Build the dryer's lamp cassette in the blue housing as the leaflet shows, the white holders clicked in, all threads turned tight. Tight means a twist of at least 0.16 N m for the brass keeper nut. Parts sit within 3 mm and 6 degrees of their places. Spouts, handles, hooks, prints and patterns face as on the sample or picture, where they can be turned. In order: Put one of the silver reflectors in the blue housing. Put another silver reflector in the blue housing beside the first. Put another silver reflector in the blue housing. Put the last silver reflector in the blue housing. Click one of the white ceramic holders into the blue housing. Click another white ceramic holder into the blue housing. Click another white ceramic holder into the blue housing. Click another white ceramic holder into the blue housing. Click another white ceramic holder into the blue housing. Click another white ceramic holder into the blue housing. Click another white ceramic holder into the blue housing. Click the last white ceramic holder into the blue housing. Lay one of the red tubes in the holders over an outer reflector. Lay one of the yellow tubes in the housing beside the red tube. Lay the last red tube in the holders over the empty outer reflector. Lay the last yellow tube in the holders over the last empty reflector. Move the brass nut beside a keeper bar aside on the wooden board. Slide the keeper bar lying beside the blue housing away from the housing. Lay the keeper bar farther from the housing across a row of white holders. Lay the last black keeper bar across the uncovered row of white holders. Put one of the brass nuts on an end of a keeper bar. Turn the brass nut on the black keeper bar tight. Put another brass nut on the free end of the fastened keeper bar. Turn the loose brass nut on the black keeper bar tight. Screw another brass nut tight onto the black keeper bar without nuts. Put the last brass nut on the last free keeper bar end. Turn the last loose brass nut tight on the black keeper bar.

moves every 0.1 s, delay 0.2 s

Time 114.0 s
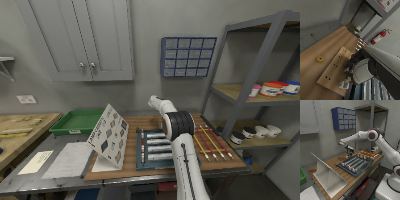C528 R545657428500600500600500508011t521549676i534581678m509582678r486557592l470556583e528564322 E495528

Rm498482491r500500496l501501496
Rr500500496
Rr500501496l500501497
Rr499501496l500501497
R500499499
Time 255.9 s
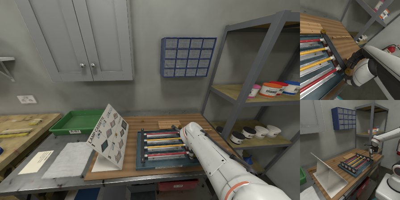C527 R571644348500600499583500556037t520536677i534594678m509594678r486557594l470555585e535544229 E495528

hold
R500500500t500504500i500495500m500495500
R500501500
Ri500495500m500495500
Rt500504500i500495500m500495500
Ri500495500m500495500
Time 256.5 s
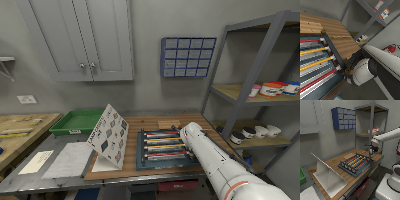C527 R571644348500600499583501556026t521542676i534590678m509589678r486557594l470555585e535544229 E495528

Rt500503500i500495500m500495500
Rt500504500i500495500m500499500
Rt500506499i499497499m500497499
Rt502521493i498491496m499490495r500500497l500501497
R500500500500503500500t503533487i497485493m499484492r500500496l501501496
R500500500500516500500t503525491i498487495m499488494r500500496
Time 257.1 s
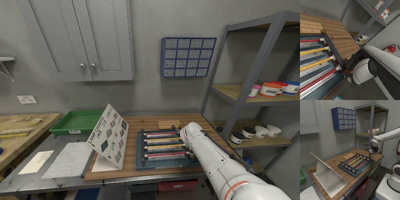C527 R571644348500600499583501556017t521546676i534584678m509584678r486557593l470555584e535543229 E495528

R500500500500529500500t503525492i498487496m499487495r500500496l501501496
R501500501499536500500t504528490i497485495m499484493r500500496
R501500500499537500500t505532487i496484494m499482492r500501496l501501497
R500501500499537500500t508536485i496483493m499480490r500501496l500501497
R500501499499534500500i497485494m498479490r500501496l500501497
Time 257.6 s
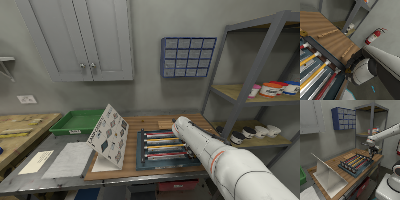C528 R571644348500600500600500508014t518548676i534581677m510585678r486558586l470557578e538539245 E495528

R500501498499520500500r500501496l500501497
R500501498t513535486m498477489r500501496l500501497
R500500498499501501500
Rt515534486r499502498l500501498
hold
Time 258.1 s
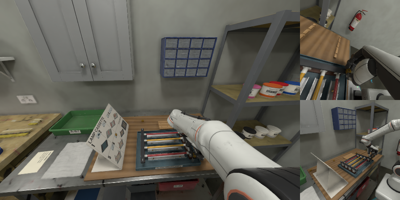C528 R571644348500600500597500476012t515549675i534580677m510586678r486559581l469559574e539538257 E495528

R500500498500503500500
R501501498500522500500
R501501498499540500500t516535486m497477489r500501499
R500501499499530500500
hold
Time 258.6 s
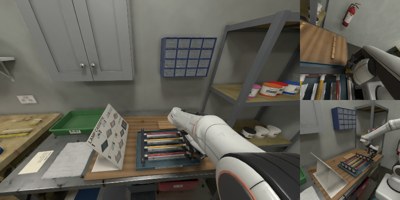C527 R571644348500600500589500454012t516549675i535580677m511586678r486560580l469560572e538538262 E495528

Rt519535486i496487495m497476488
hold
Rt515527491i497490497m498482492
R500500497t505509498i499496499m500494498
Rt500499500i500500499m501501500
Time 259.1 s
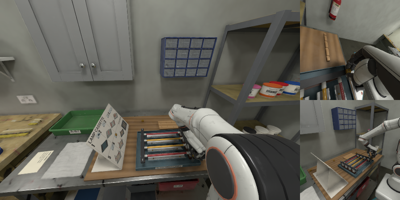C528 R571644348500600499580499440012t515550675i534580677m509585678r486561579l469560572e539538270 E495528

Rt500499500i500501499m501502500
R499500498t501499500i500502500m501502500
Rt501499500i500503500m500502500
Rt503495500i500508501m500505500r500499502l500499502
Rt506490501i501513501m499508499
Rt506493501i500514501m499505499r500497509l501497507
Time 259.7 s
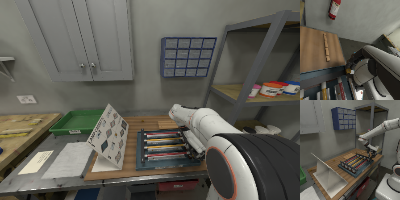C528 R571644348500600499579499439018t514547675i535582676m510589679r486561579l469560572e539538270 E495528

Ri498508501m499502500r500498506l501498504
Ri498501500l501498508
R499493501t501496500i499502500m500503500r500498505l501499506
R497481504500498500500l501499506
R489477513500495500500r500499504
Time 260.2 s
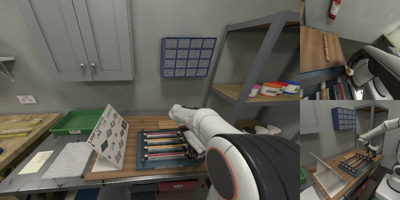C527 R571644348500600499579499439035t520539676i534595678m509595678r486558587l469556580e539538270 E495528

R477483527500490500500r500500503
R468493538500487500500r500501502
R464500542500486500500r500501502
R464505541500485500500
R465506540501485501500
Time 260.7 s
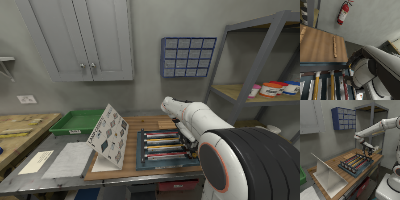C527 R560635361501600499588499452042t521535676i534598678m509598678r486557593l470555585e537539274 E495528

R465505541501485501500
R466505541501486501500
R466506540502486501500
R465506540502485501500
R465505540501485501500
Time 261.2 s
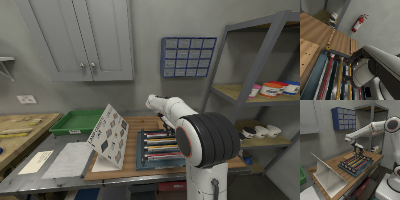C528 R541639383502600498597498477042t521535676i534598678m509598678r486557594l470555585e531543290 E495528

R465505541501485501500
R465506541502485501500
R466506541502485501500
R466505540502486501500
R465505540502485501500
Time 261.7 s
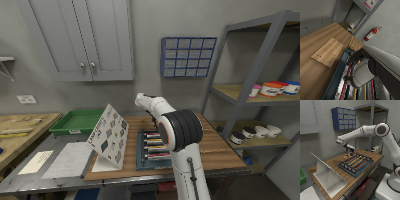C528 R522642406502600498600498505042t521535676i534598678m509598678r486557594l470555585e523551304 E495528

R466505540502485501500
R466505541502485501500
R466506540502485501500
R466505540502486501500
R466507540502486501500
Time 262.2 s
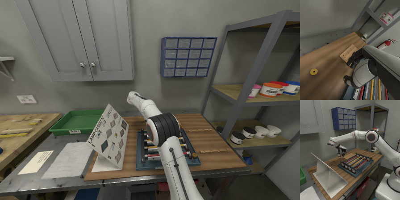C528 R503645428502600499595498531042t521535676i534598678m509598678r486557594l470555585e514564318 E495528

R467512540502485501500
R472516534502487501500
R480520524502491501500
R489517513502495501500
R496508505
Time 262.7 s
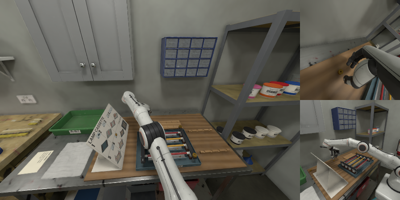C528 R487651448502600500585498553042t521535676i534598678m509598678r486557594l470555585e505586331 E495528

hold
R501499500
hold
hold
hold
hold
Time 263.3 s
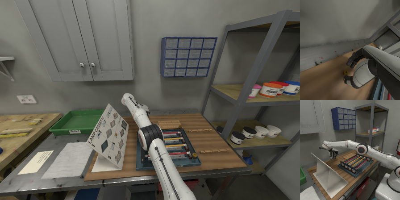C528 R484655451502600501583498556042t521535676i534598678m509598678r486557594l470555585e503591333 E495528

R502498498
hold
hold
hold
R501505499t501502500i500498500m500498500
R501511499500501500500t501504500i500496500m500495500
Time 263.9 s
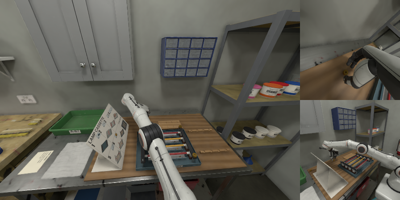C528 R485655451502600501583498556042t521535676i534598678m509598678r486557594l470555585e503590333 E495528

R501515499
R501513499i500496500m500495500
R501507499t500503500i500496500m500495500
Ri500496500m500495500
Ri500496500m500495500
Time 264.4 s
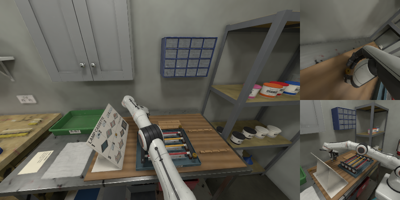C528 R485661451502600501583498555033t522539676i534594678m509593678r486557594l470555585e503591334 E495528

Rt500503500i500496500m500495500
Ri500496500m500495500
Rt500503500i500496500m500495500
Rt500503500i500496500m500495500
Rt500499500i500496500m499500500
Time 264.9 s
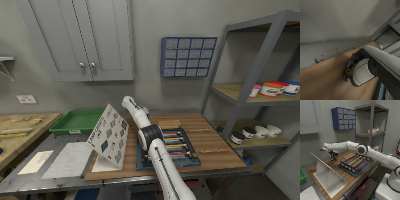C528 R485661451502600501583498555022t522542676i534587678m509585678r486557594l470555585e503591334 E495528

Ri500496500
Ri500495500m500501499
Ri500495500
Ri500495500
R501497498t500504500i499500500m500499500
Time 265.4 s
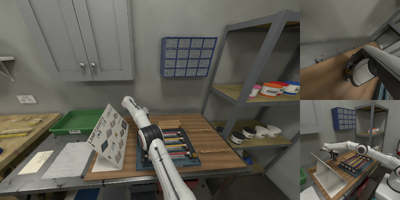C528 R485661451502600501583498555020t522542676i534581678m508584678r486557594l470555585e503591334 E495528

R501485496t500508499i499500499m500498499r500501496l500501497
R501472491r500500496l501500496
R502465480t501507498i499496498m500496499r500500496l501501496
R503465468t501508498i499494498m500495499r500500496l501501496
R504469459t501509498i499493498r500500496
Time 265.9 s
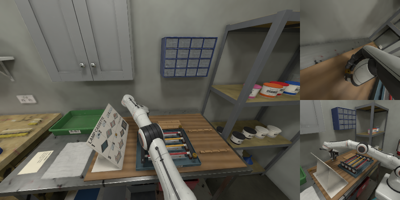C528 R485656449502600501583498555017t521544676i534581678m509583677r486558591l470556582e504588332 E495528

R505475454t501510498m499495498r500500496l500501497
R505480450t501512497i499493498m499494497r500501496l500501497
R505483447499500500500r499501496l500501497
R505486446m500495498r499501496l500501497
R505489446i498494498r499501497l500501497
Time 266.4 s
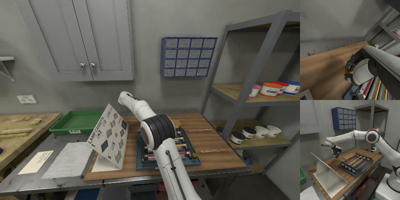C528 R486640424501600502583498555015t521544676i534579678m508582677r486558584l470558576e511557308 E495528

R505491444
R505491445r500502498l500501498
R505492445
R504492445
R504492444
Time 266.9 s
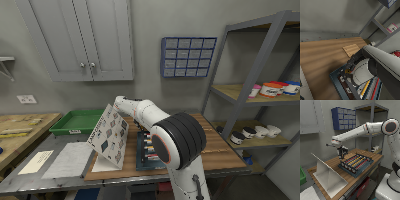C528 R488635397501600503583498555015t521544676i534580678m509582677r486559581l469559573e519545290 E495528

R505493445
R505495444
R505497444
R504502445
R504508446
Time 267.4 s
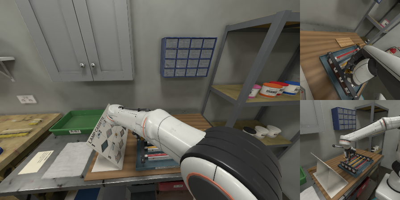C527 R490632367501600503583497555015t521544676i534580678m509582677r486560580l469560572e531538269 E495528

R503516457
R502523474
R501519488
R501508496
R501500499499500501500r500501499
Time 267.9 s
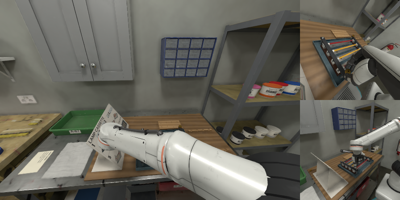C527 R492638343501600503583497555015t521544676i534580678m509582677r486560580l469560572e541538259 E495528

R501499500t501508498i499495498m500496498
hold
R501501501499500499500m500496499
R502504503498499499500m500497499
R502506503499499499500
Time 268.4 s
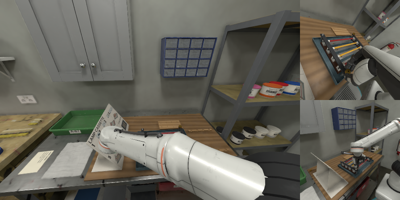C527 R492640342501600502583498555016t521544676i534579678m509582677r486561579l469560572e541538259 E495528

R501507501
R501507500t501510498m500497499
Rt502512497m500497499
Rt502513497i499495499
hold
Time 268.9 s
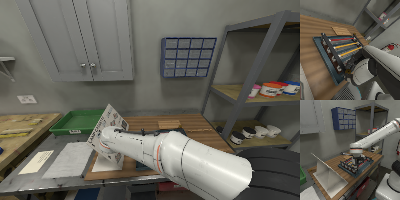C527 R492642343502600501583498556015t521543676i534579677m509581677r486561579l469560572e540538260 E495528

Rt501512497
Rt500505499i499498499m500499500
R502504499t500499500i500500499m500501500
Rt500499500i500501500
Rt500499500i500502500m500502500
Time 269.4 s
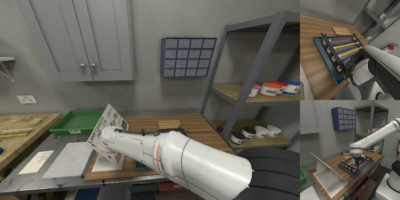C527 R492642343502600501583498556016t522543677i534579678m509581676r486561579l469560572e540538260 E495528

Rt500499499i500503500m500503500
Rt500497500i500505500m500505501
Rt500494500i501515500m500512501r500500504l501497504
Rt500496500i500514500m500510501r500498505l501496506
R503497500500500501500t500499500i500509500m500507501r500497510l500499506
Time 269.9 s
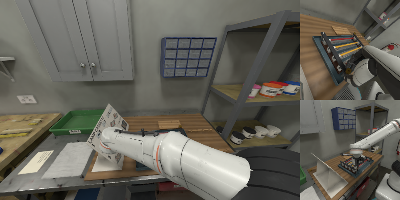C527 R492643343502600500583498556022t522540676i534582677m509584676r486561579l469560572e539538260 E495528

R507495502499500502500t500503500i499501500r500499506l500499504
R507495509r500500505
R503498517r500500503l501500502
R505500518l501500502
R513500516r500500503l501500502
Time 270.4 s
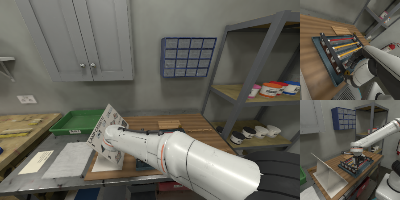C527 R494642345500600499583500556036t521537677i533594677m509594678r486558589l469556579e541538259 E495528

R520500506r500499502l500500502
R521500495t499504499r500499502l500500503
R517500486t496503499
R508500480
R497500480t497499500l501499501
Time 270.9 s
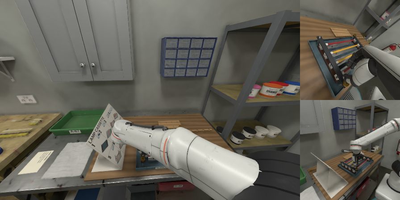C528 R500642350500600499583500556033t524540676i533594677m509594678r486557593l469556583e541538258 E495528

R487501484t497496501
R482501494t499495502
R481501504t500495502
R485501513t501495501
R493501519t503496501
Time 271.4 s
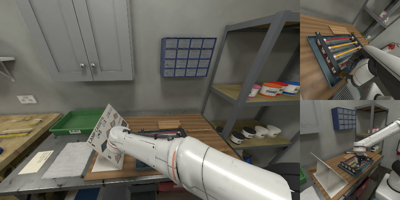C527 R498642342501600500583499556031t519542676i533594677m509594678r486557594l470555585e544538256 E495528

R504501520t504498501
R514501517t505500500
R520501507t504503500
R522501496t502505499
R517501486t497506499
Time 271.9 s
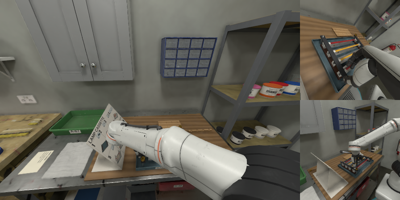C527 R496642350501600499583500556039t521534678i533594677m509594678r486557594l470555585e539538261 E495528

R510501479t492504499
R498501480t493498500
R488501483t494494501
R481501493t497491502
R480501504t499493501
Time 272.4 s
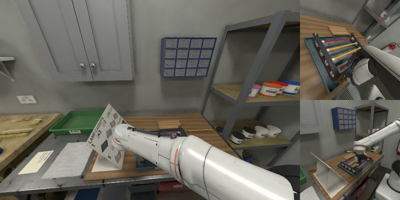C527 R501642344500600500583500556026t522547675i533594677m509594678r486557594l470555585e545538255 E495528

R486501513t500494501
R494501519t502495501
R504500519t503498501
R514500516t504501500
R520501506t503503499
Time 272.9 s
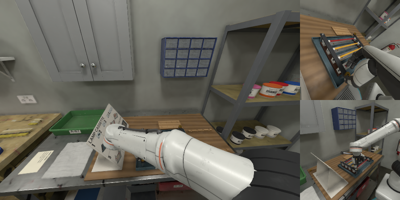C527 R494642348501600499583500556038t518534677i533594677m509594678r486557594l470555585e539538261 E495528

R522501497t501506499
R517501486t497507499
R510501479t492505499
R498501479t493500500
R488501482t494496501
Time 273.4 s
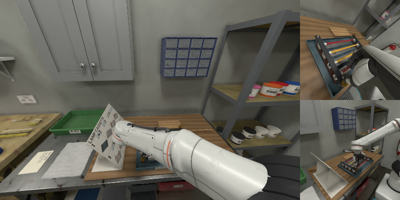C528 R502642348500600499583500556032t526541676i533594677m509594678r486557594l470555585e542538257 E495528

R481502491t494491502
R478502502t498488503
R483501504t501493501
R489501500t506491502
R495502498t505496501
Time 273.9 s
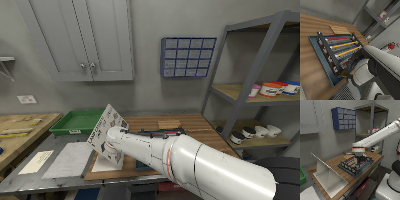C527 R494642343501600500583499556031t515542676i533594677m509594678r486557594l470555585e541538259 E495528

R498502498t502501500
hold
hold
R501501500t500503499i500501500m500499500
Rt500506500i500497501m500495500
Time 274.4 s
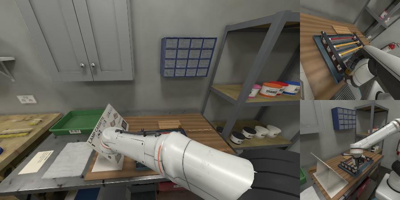C527 R492643342501600499583499556035t521538677i533594677m509594678r486557594l470555585e540538260 E495528

R501501500
Rt500504500i500496500m500495500
Rt500505500i500494500m500495500
Rt500505500i500494500m500495500
Ri500495500m500495500
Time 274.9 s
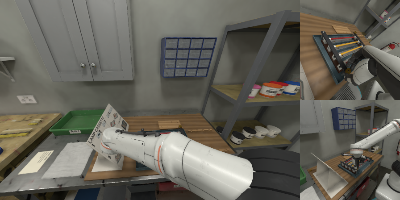C527 R492644342501600499583500556025t521543677i533590678m509589678r486557594l470555585e540538260 E495528

Rt500499500i500494500m500500499
Ri500494500m500501500
R501500499500503500500i500497500
R501500499500516500500t501516496i499494497m500492497r500500498l500500498
R501500500500529500500t503529490i498488494m499486494r500500496l500500496
